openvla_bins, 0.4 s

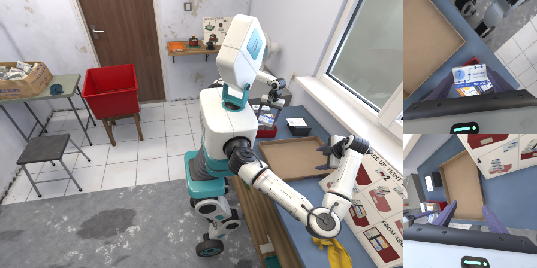R 555 117 957, 7 29 95, -22 94 -27, 78. L 409 -85 1294, -6 73 68, -91 -32 27, 93. Base. Camera 955, 1 -73 -68

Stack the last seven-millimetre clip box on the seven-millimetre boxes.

128 128 128 128 128 128 156 125 117 139 122 168 171 166 128 128 128
